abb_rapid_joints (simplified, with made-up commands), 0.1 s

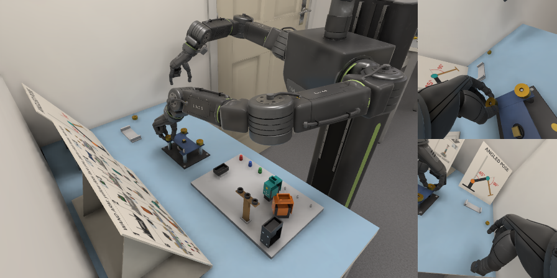R joints 117 84 -109 123 73 -67 43, 474 -340 151, 0 0 -100, 100 0 0, 42, tips 13 2 105, 12 76 106, 5 37 62, -8 34 56, -18 33 50. L joints 90 10 -99 77 78 -46 22, 576 -99 52, 0 0 -100, -64 77 0, 13, tips 19 -28 103, 23 -56 106, 2 -52 104, -9 -36 47, -18 -35 43. Torso joints 568. Base. Camera 634 656 557, -21 -79 -57, -96 29 -4
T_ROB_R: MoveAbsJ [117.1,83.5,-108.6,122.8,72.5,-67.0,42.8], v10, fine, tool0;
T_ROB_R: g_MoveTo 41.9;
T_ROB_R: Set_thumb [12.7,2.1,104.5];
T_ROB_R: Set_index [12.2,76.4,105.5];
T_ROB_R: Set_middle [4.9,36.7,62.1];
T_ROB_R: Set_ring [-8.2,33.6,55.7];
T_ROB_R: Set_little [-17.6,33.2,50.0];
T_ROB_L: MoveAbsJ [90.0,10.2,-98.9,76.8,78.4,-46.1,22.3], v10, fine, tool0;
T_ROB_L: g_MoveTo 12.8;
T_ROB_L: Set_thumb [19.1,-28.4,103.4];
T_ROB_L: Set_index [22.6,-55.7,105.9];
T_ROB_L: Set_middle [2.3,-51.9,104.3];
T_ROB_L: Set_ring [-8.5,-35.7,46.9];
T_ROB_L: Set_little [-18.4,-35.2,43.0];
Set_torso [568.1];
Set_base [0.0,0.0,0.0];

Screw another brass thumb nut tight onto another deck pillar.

T_ROB_R: MoveAbsJ [117.2,83.8,-108.5,123.0,72.6,-67.1,42.7], v20, fine, tool0;
T_ROB_R: g_MoveTo 42.2;
T_ROB_R: Set_thumb [12.6,2.1,104.5];
T_ROB_R: Set_index [12.2,76.6,105.5];
T_ROB_R: Set_middle [4.9,36.8,61.7];
T_ROB_R: Set_ring [-8.3,33.5,55.6];
T_ROB_R: Set_little [-17.4,33.3,50.1];
T_ROB_L: MoveAbsJ [87.0,10.4,-94.3,72.4,90.2,-47.0,-2.6], v200, fine, tool0;
T_ROB_L: g_MoveTo 0.0;
T_ROB_L: Set_thumb [9.0,-47.9,94.9];
T_ROB_L: Set_index [17.5,-37.8,99.4];
T_ROB_L: Set_middle [4.9,-40.2,98.4];
T_ROB_L: Set_ring [-9.0,-35.1,47.4];
T_ROB_L: Set_little [-18.2,-35.4,43.1];
Set_base [-0.1,0.1,0.0];
